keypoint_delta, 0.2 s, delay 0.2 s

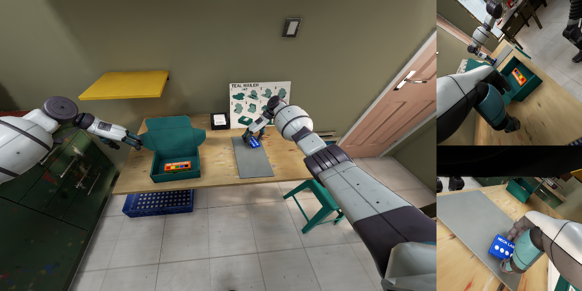R 223 659 660, -2 100 0, -94 -2 -33, 52, tips 21 18 154, 30 91 155, 6 91 155. L -428 504 465, -2 97 25, -100 -1 -4, 80, tips 21 -8 153, 30 -108 155, 6 -108 155. Base. Head -4 47. Camera 1488, 0 73 68, 100 0 0

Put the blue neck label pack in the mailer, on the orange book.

R490474491483500494514500505t501512498i500495499m500498499 L500500500t500500500i500500500m500500500 B500500500
